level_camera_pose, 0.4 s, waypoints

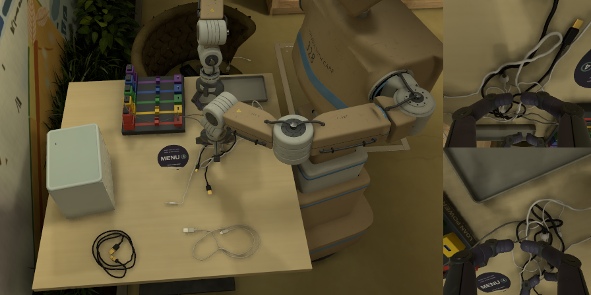R -25 1081 894, -1 99 -14, 94 -4 -33, 9, tips 0 -13 130, 0 12 131. L -5 1098 784, -1 92 38, -100 2 -8, 9, tips 0 13 130, 0 -13 130. Base. Camera 1124, 1 82 57, 100 -1 0
R494770474499599486594496467009t500500500i500500500 L499774446499592538400502492009t500500500i500500500 B500500500

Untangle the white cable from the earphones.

R494780473510598484590485460008 L498781446501591541401506490010i500501500
